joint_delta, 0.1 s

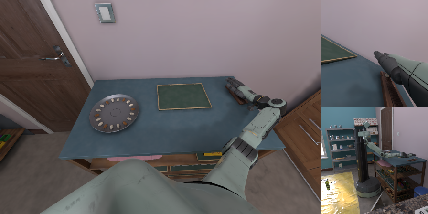R joints -4 52 48 63 -76 -60, 800 268 824, 2 53 -85, 40 78 49, 35, tips 69 124 89, 35 172 116, 5 184 122, -23 173 117. Torso joints 436. Base. Camera 74 63 1412, 37 53 -76, 82 -58 0

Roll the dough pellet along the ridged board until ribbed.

R499496461510520460501t500500500i500500500r500500500 B500500500
